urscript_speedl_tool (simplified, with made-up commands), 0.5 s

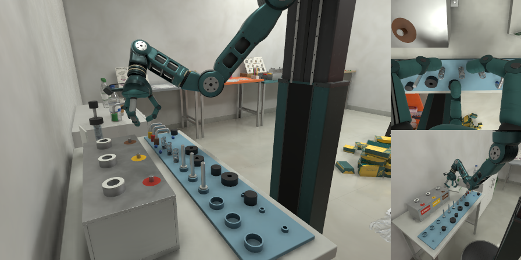R -197 212 747, -1 100 1, 8 -1 100, 40, tips 0 -33 139, 23 13 136, -23 13 136. Base. Camera 376, -1 31 95, 100 4 0

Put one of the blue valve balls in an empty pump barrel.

speedl(in_tool([-0.036, 0.071, 0.072, 0.02, 0.00, -0.04]), a=5)
rq_move(204)
set_thumb([0.000, -0.002, 0.001])
set_index([-0.009, -0.006, -0.004])
set_middle([0.017, -0.010, -0.004])
set_base([0.000, 0.000, 0.000])
